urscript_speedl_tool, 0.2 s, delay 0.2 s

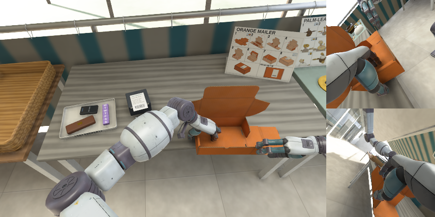R 397 728 335, -60 77 20, -79 -62 1, 64, tips 21 16 153, 30 100 155, 6 101 154. L 151 785 447, -3 99 11, -100 -3 1, 86, tips 21 -5 153, 30 -111 155, 6 -112 154. Base. Camera 1590, -3 78 63, 100 4 0

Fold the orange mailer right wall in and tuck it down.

speedl(in_tool([-0.044, 0.050, 0.041, 0.01, 0.04, 0.00]), a=5) # right
rq_move(116) # right
set_thumb([0.000, 0.000, 0.000]) # right
set_index([0.000, 0.000, 0.000]) # right
set_middle([0.000, 0.000, 0.000]) # right
speedl(in_tool([0.000, 0.000, 0.000, 0.00, 0.00, 0.00]), a=5) # left
rq_move(63) # left
set_thumb([0.000, 0.000, 0.000]) # left
set_index([0.000, 0.000, 0.000]) # left
set_middle([0.000, 0.000, 0.000]) # left
set_base([0.000, 0.000, 0.00])
